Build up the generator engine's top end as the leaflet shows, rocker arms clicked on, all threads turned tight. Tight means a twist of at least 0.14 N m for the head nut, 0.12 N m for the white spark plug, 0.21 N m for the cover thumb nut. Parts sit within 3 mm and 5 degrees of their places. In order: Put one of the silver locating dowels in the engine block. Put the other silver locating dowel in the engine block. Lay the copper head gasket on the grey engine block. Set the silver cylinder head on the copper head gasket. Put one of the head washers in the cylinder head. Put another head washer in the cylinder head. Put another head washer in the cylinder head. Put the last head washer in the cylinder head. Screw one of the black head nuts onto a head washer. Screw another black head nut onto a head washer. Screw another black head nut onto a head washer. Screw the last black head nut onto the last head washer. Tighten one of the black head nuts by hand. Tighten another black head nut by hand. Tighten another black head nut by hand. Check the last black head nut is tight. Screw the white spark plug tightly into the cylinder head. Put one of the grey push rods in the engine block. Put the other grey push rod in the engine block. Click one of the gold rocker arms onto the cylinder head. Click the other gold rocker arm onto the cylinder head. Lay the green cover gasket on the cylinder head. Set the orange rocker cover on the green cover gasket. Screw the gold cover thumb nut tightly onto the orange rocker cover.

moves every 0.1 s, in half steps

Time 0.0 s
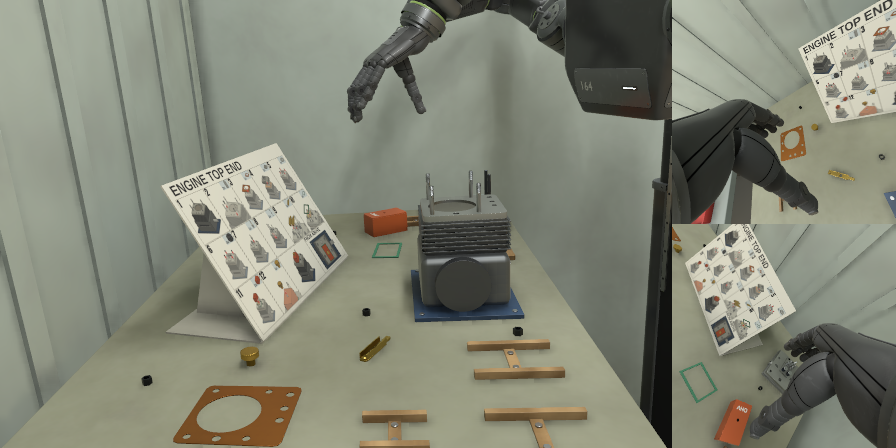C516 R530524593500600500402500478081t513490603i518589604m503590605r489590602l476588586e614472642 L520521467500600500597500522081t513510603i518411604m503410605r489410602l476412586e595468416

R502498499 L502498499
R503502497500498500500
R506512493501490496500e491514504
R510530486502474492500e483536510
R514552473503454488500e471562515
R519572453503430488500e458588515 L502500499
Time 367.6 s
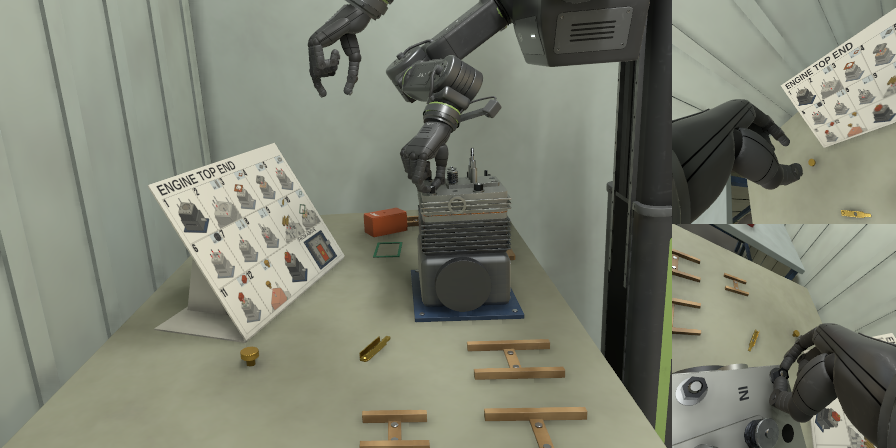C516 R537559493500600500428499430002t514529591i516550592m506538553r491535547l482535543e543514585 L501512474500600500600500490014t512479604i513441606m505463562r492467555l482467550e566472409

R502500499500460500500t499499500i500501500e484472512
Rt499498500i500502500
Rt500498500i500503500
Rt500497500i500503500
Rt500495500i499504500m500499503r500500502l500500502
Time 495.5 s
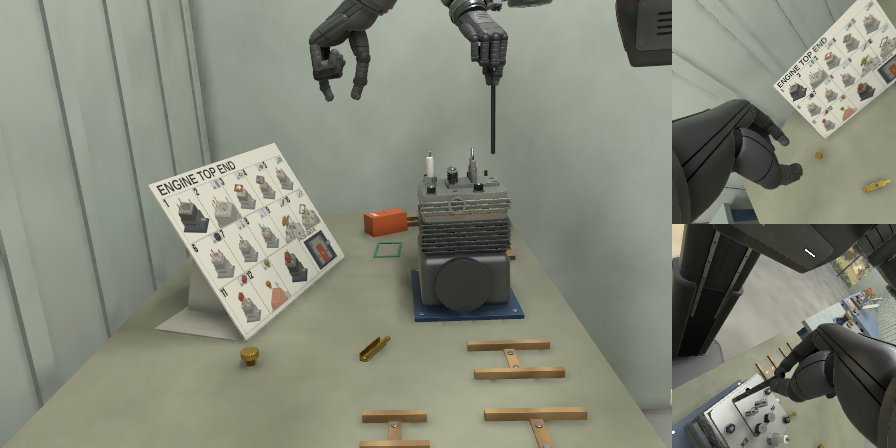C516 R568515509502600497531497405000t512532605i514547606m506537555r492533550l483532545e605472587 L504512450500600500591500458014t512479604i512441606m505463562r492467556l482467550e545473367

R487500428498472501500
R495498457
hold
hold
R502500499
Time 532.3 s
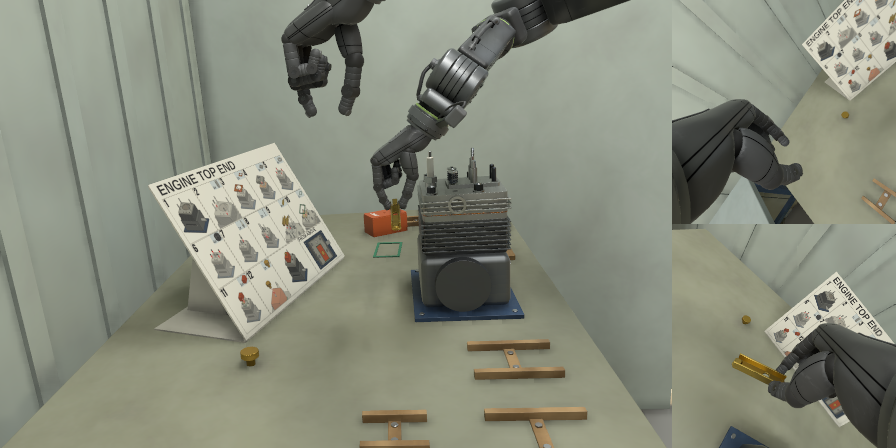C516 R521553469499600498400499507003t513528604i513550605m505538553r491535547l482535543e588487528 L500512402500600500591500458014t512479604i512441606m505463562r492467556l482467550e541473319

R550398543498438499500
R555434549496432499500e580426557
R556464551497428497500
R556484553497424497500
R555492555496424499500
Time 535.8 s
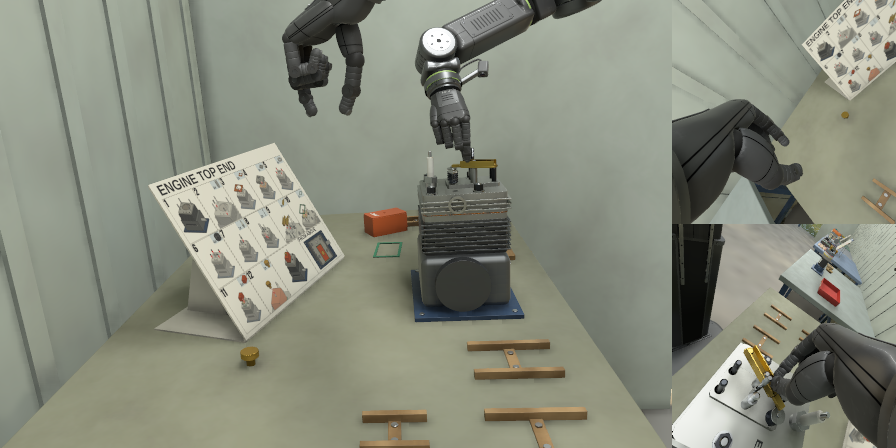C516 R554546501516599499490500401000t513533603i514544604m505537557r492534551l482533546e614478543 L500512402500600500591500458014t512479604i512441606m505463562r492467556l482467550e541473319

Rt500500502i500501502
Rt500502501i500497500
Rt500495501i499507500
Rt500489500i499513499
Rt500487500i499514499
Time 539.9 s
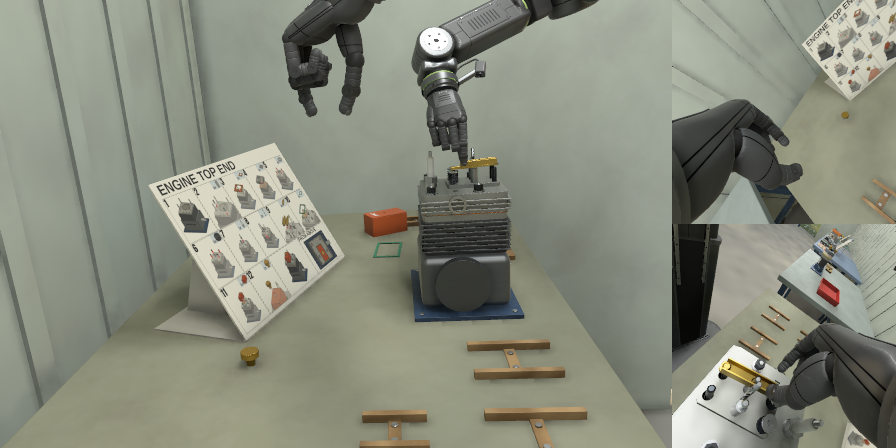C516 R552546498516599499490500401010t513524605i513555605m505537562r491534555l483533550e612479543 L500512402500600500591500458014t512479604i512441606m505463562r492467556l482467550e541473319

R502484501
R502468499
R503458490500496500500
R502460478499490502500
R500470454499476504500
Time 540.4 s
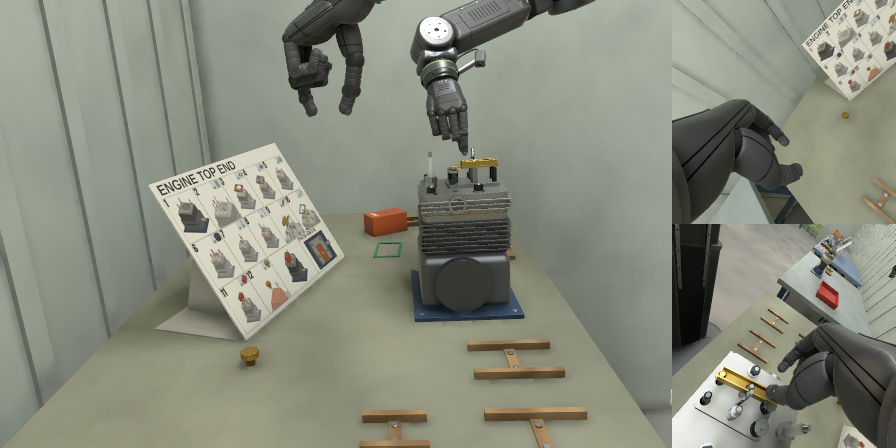C516 R552541497516599499492500400010t513524605i513555605m505537562r491534555l482533550e612477543 L500512402500600500591500458014t512479604i512441606m505463562r492467556l482467550e541473319

R497480429498462506500e446494479
R495486399498446506500e426494469
R495490376498436508500e407496455
R496492364498430508500e396502442
R495490360497428510500e387488427
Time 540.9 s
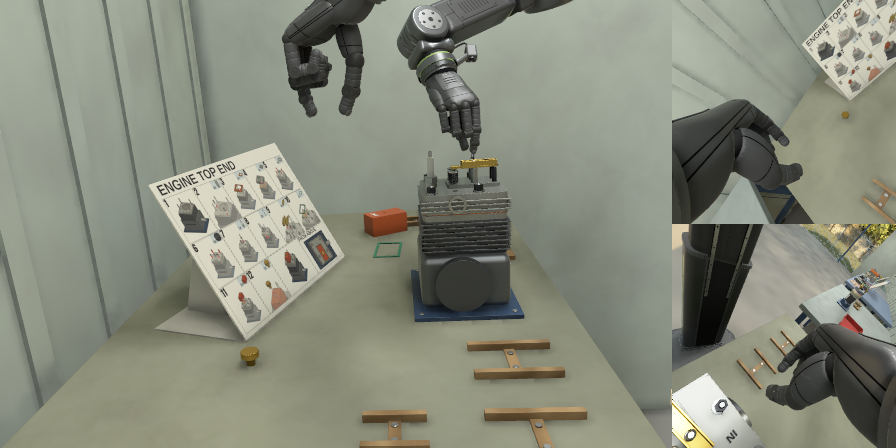C516 R551538481512599502522500402010t513524605i513555605m505537562r491534555l482533550e598476536 L500512402500600500591500458014t512479604i512441606m505463562r492467556l482467550e541473319

R496490358495426509500e385480414
R497490360493426509500e384474401
R497490360493426509500e389468384
R497490362492428508500e398466374
R497492370492432506500e413480374
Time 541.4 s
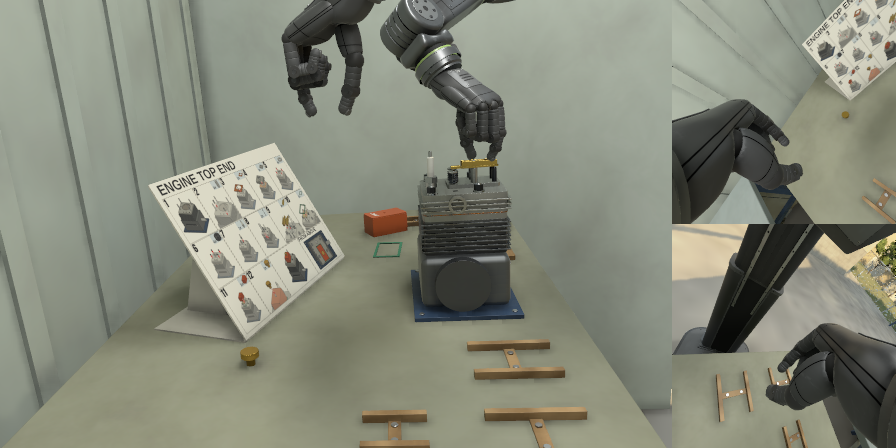C516 R550536450504600503571500429010t513524605i513555605m505537562r491534555l482533550e576470516 L500512402500600500591500458014t512479604i512441606m505463562r492467556l482467550e541473319

R497492383492438506500e428488378
R501494407495450505500e449484399
R502494434495464505500e464490421
R502496463497480503500e482490453
Re491500479
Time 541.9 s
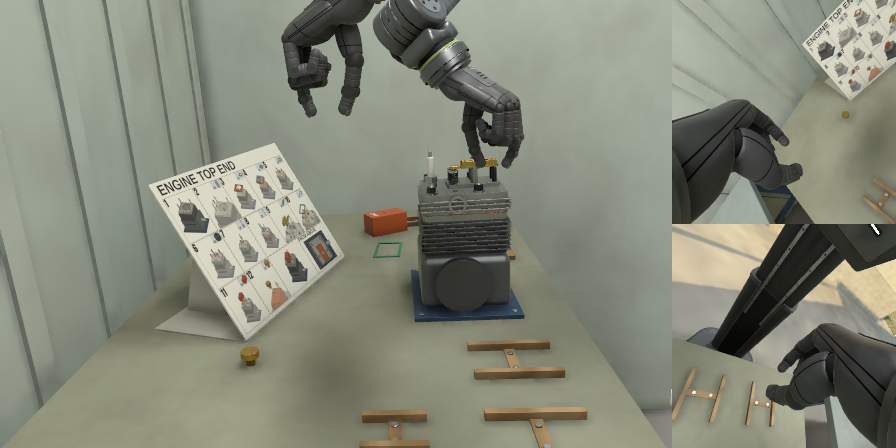C516 R549535432501600500590500456010t513524605i513555605m505537562r491534555l482533550e565467497 L500512402500600500591500458014t512479604i512441606m505463562r492467556l482467550e541472319

hold
R502498499
hold
hold
hold
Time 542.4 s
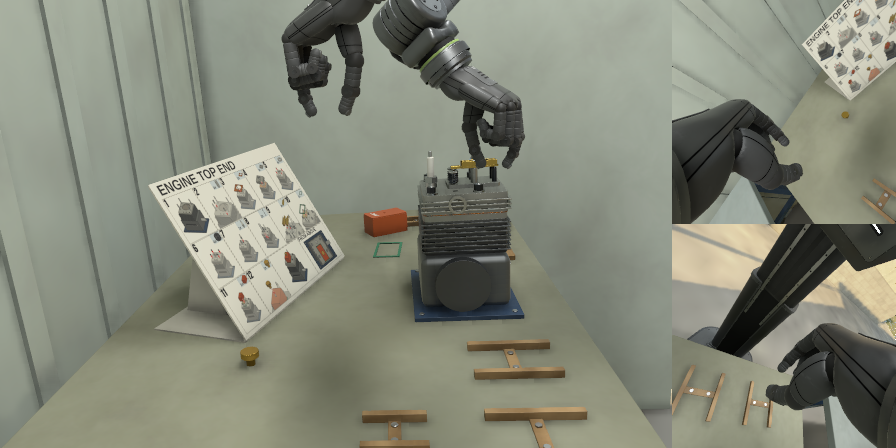C516 R549535431500600500590500457010t513524605i513555605m505537562r491534555l482533550e565468496 L500512402500600500591500458014t512479604i512441606m505463562r492467556l482467550e541472319

B501495503
B502486507
B504476512
B506467517
B508458522
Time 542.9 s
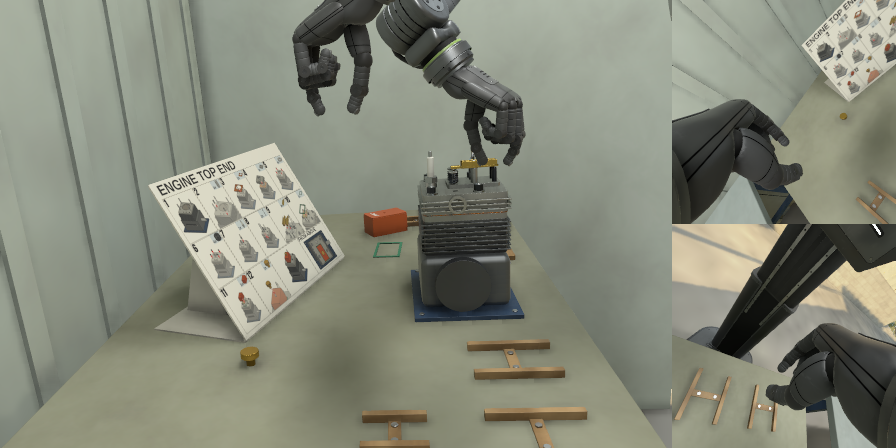C516 R551535437500600500592500460010t513524605i513555605m505537562r491534555l482533550e565468504 L503512406500600500592500461014t512479604i512441606m505463562r492467556l482467550e546472325

B510450526
B511444529
B512439531
B513435533
B514433535
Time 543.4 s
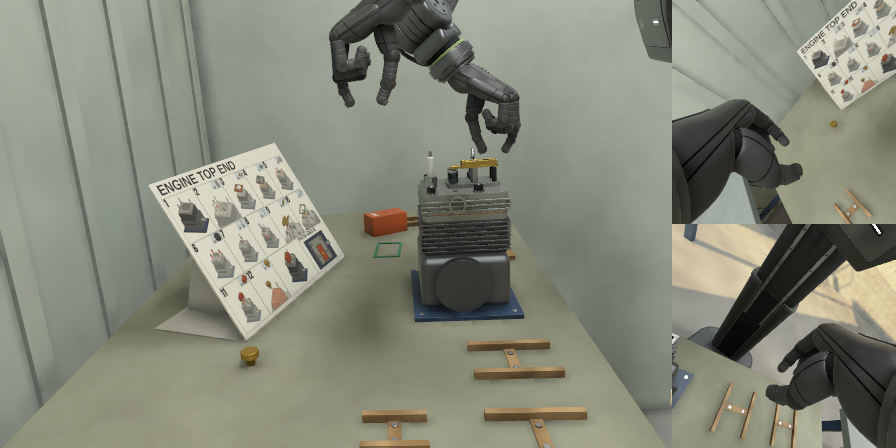C516 R556535459500600500596500471010t513524605i513555605m505537562r491534555l482533550e562468526 L511512423500600500596500471014t512479604i512441606m505463562r492467556l482467550e563472347

B514433535
B514434534
B513436533
B512439532
B511444529
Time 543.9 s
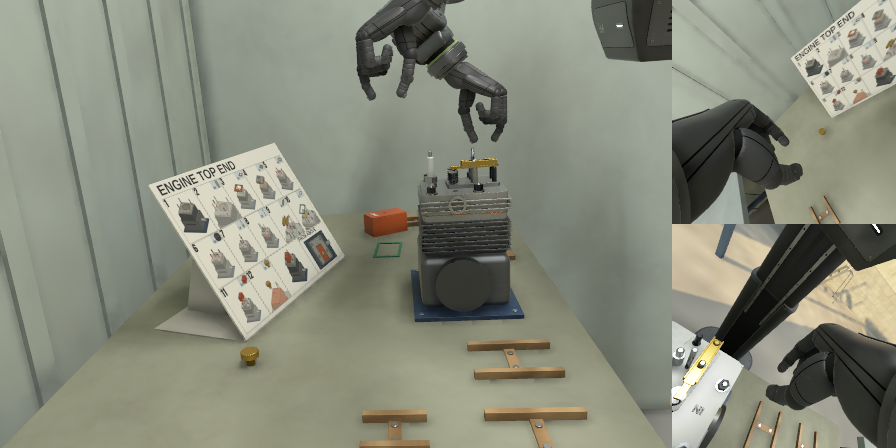C516 R558535482500600500598500482010t513524605i513555605m505537562r491534555l482533550e556468551 L518512442500600500598500483014t512479604i512441606m505463562r492467556l482467550e580472374

B510450526
B508458522
B506467517
R503500497 B504476512
B503486507
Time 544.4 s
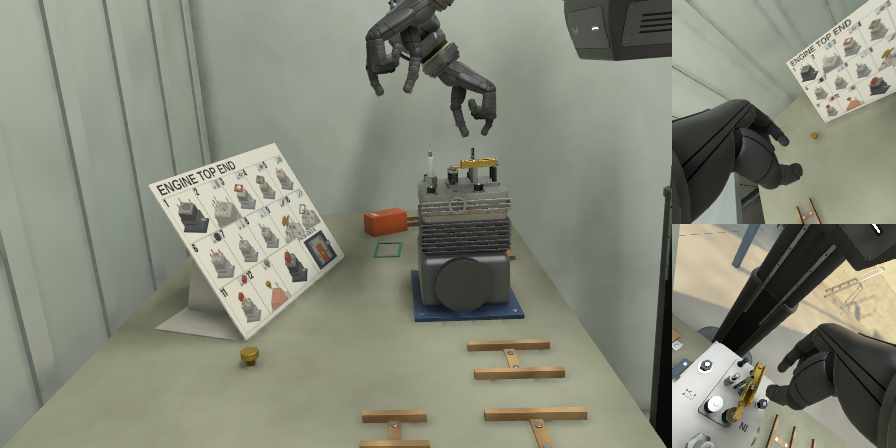C516 R558535500500600500600500491010t513524605i513555605m505537562r491534555l482533550e551468566 L521512456500600499600500491014t512479604i512441606m505463562r492467556l482467550e588472391

hold
hold
R500508494 B500500500
R499518496
R499524502
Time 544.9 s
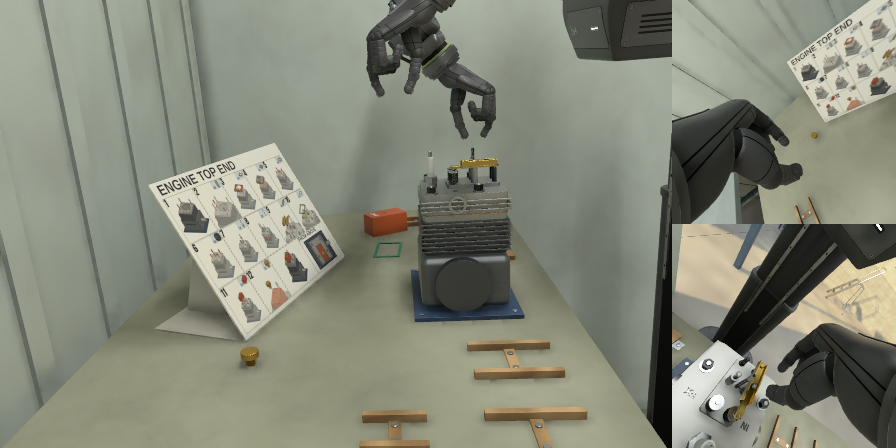C516 R557536499500600500600500491010t513524605i513555605m505537562r491534555l482533550e550468566 L522512455500600500600500492014t512479604i512441606m505463562r492467556l482467550e589472392

R499526502
R500518500
R501510498
hold
hold
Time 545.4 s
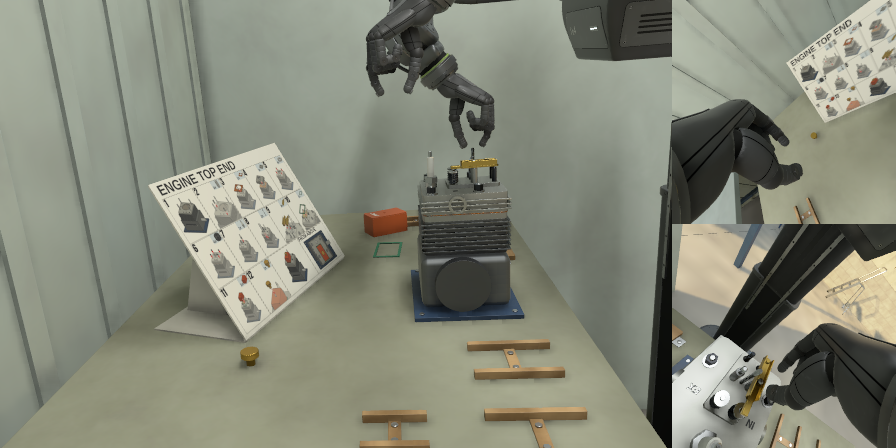C516 R557539499500600500600500491010t513524605i513555605m505537562r491534555l482533550e550471565 L521512456500600500600500492014t512479604i512441606m505463562r492467556l482467550e589472392

hold
hold
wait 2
R501498502
hold
hold
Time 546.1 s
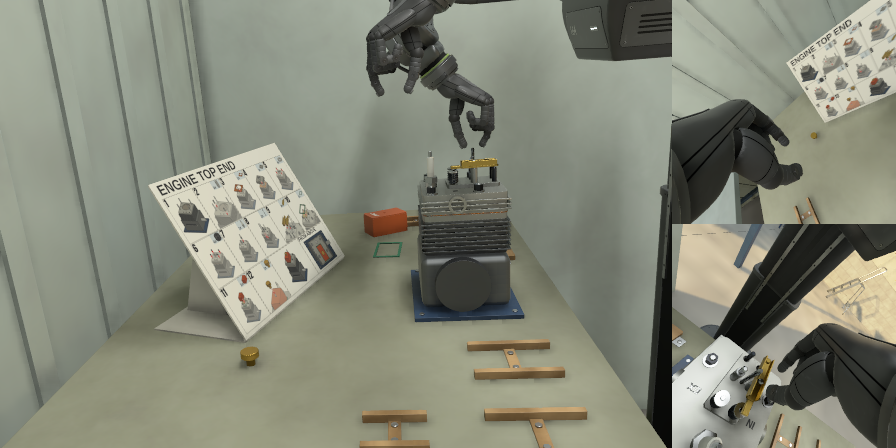C516 R557539499500600500600500491010t513524605i513555605m505537562r491534555l482533550e550471566 L521512456500600500600500492014t512479604i512441606m505463562r492467556l482467550e588472392

R503504505500496500500
R504512507500492500500
R506518508502486501500e502522494
R506522510501484502500e501530496
R504522507499486502500e501534496
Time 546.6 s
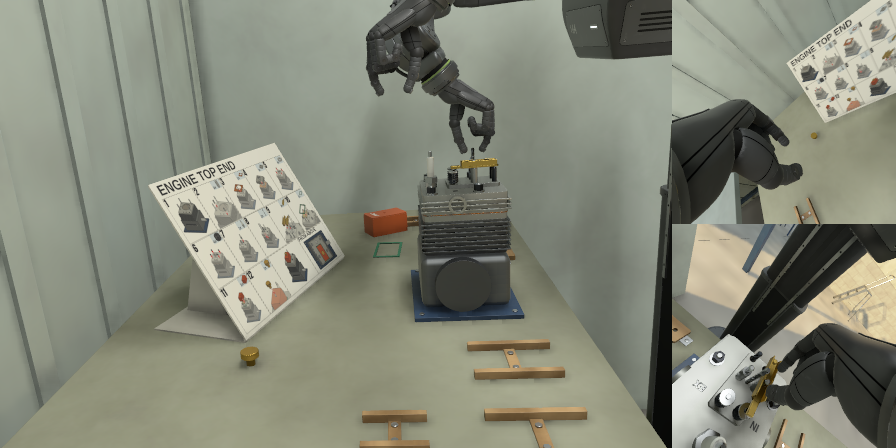C516 R557542500500600500600500498010t513524605i513555605m505537562r491534555l482533550e550473565 L521512456500600500600500492014t512479604i512441606m505463562r492467556l482467550e588472392

R503522505e502534501
R503518505500496500500
R503518503
R503514503
R504508501500502500500
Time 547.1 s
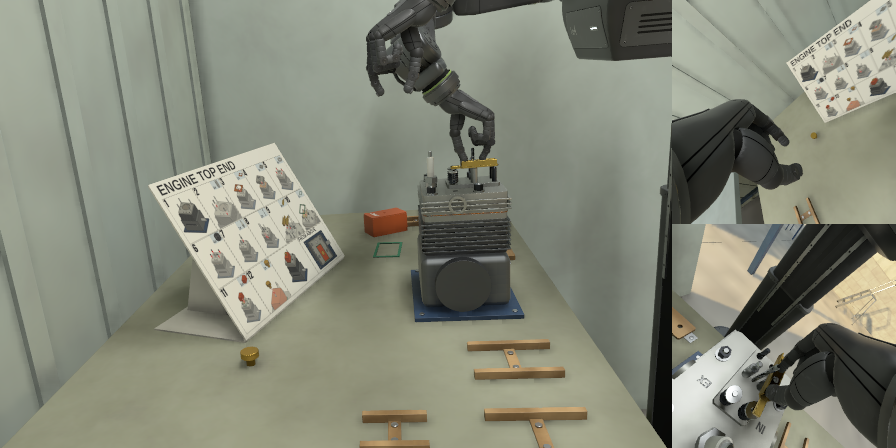C516 R557546501500600500600500501010t513524605i513555605m505537562r491534555l482533550e550478565 L521512456500600500600500492014t512479604i512441606m505463562r492467556l482467550e588472392

hold
R501502502500504500500
R501502502500504500500
R501502502499504502500
R501500502499504502500
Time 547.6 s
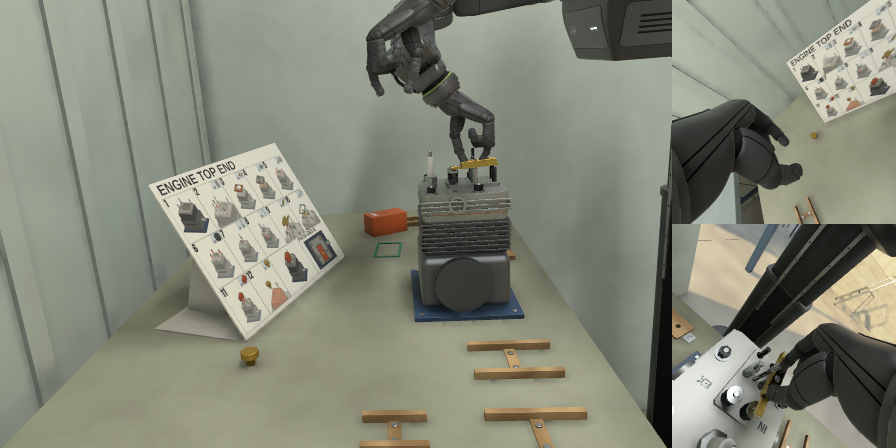C516 R557547501500600500600500498010t513524605i513555605m505537562r491534555l482533550e550479565 L521512456500600500600500492014t512479604i512441606m505463562r492467556l482467550e588472392

R503500503500504500500e499488498
R503500503500504500500
R503500503500504500500
hold
R501500502500504500500e500494500
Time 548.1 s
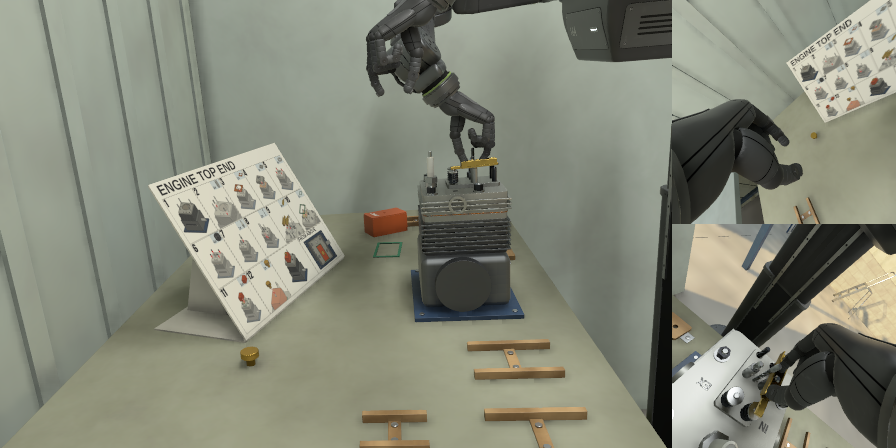C516 R557547501499600500600501496010t512524605i513555605m505537562r491534555l482533550e550477566 L521512456500600500600500492014t512479604i512441606m505463562r492467556l482467550e588473392

R501500502500504500500e501490498
R502500501500504500500
R502502501
R504506501
R503504503500502500500
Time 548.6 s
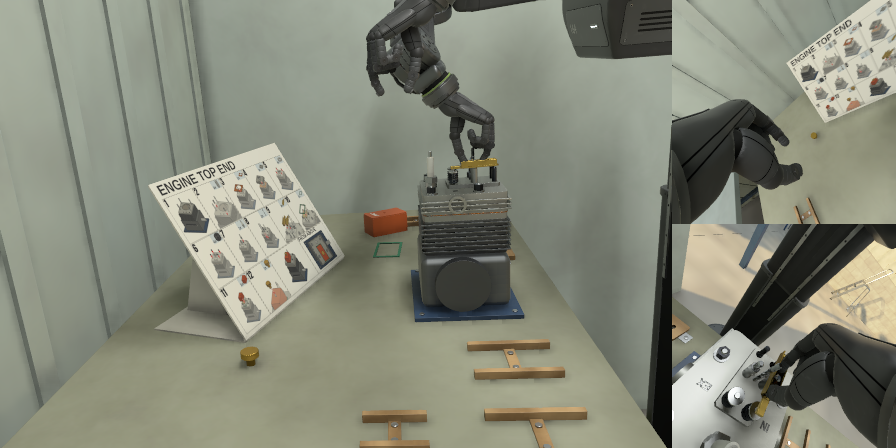C516 R557547501500600501600500494009t512524604i513555605m505537562r491534555l482533550e550476565 L521512456500600500600500492014t512479604i512441606m505463562r492467556l482467550e588472392

hold
hold
hold
R501502502500502500500i500500501
hold
R501502502500504500500
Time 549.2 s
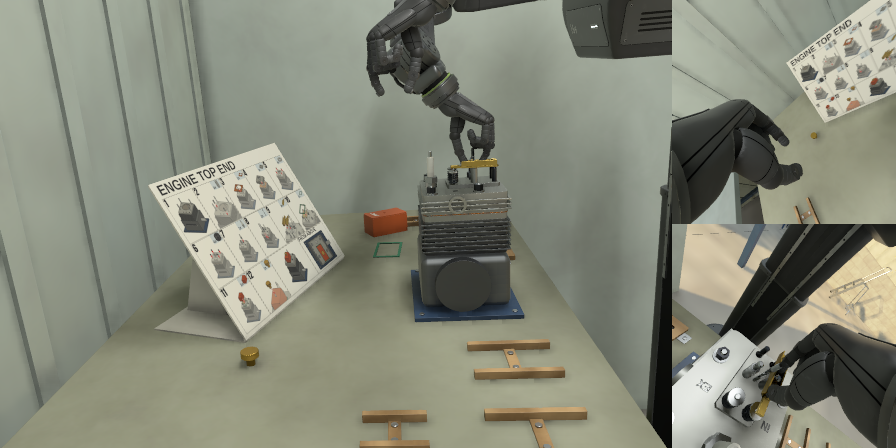C516 R557547501500600501600500492009t512524604i513555606m505537562r491534555l482533550e550476566 L522512456500600500600500492014t512479604i512441606m505463562r492467556l482467550e588472392

R503502503500506500500i499500500
hold
R501504502499506502500t501499500
hold
R501502502
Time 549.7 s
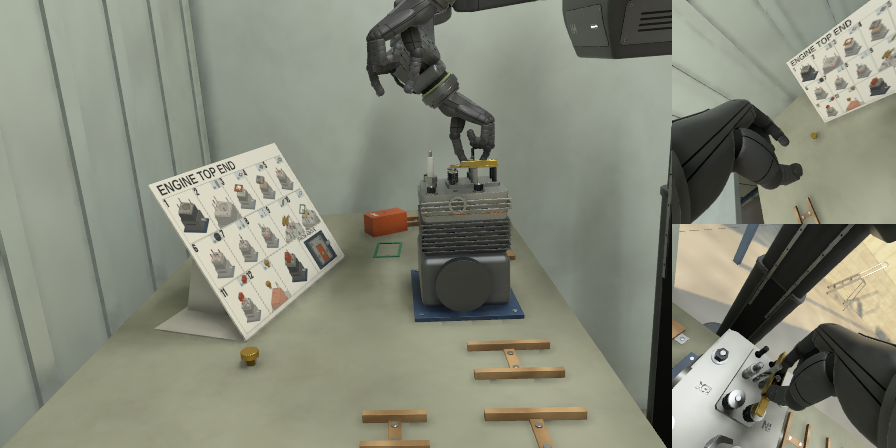C516 R557547501499600501599501489009t513524604i513554606m505537562r491534555l482533550e550476566 L522512456500600500600500492014t512479604i512441606m505463562r492467556l482467550e588472392

hold
hold
R501506502
R501510502i500501500
hold
R501510502i500502500
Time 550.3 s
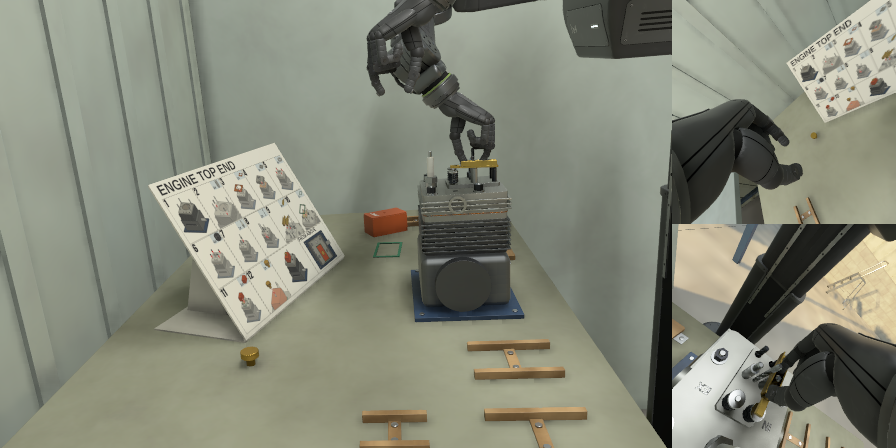C516 R557547501499600501599501488010t513523604i513554605m505537562r491534555l482533550e550476567 L522512456500600500600500492014t512479604i512441606m505463562r492467556l482467550e588472392

hold
hold
hold
R501514502t499500501
R501518502
